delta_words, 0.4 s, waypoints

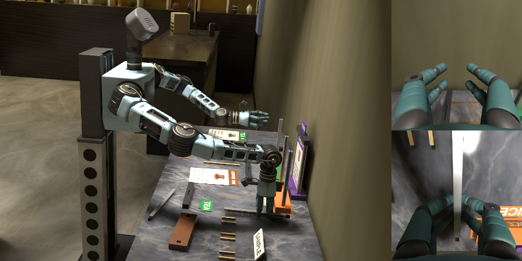R 283 760 1283, 0 100 0, 9 0 100, 6, tips 18 -10 129, 19 12 131, -19 12 131, -19 -10 130. L 378 609 1908, 100 0 -10, -10 4 -99, 34, tips 18 25 131, 19 -25 131, -19 -25 131, -19 25 131. Base. Camera 782, 2 34 94, 100 -5 0

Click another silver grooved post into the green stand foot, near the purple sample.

R left 100 up 87 near 91 close 6t500531479i500454457m500454457r500545459 L left 1 up 1 close 1t500501500i500500500m500500500r500500500 B500500500
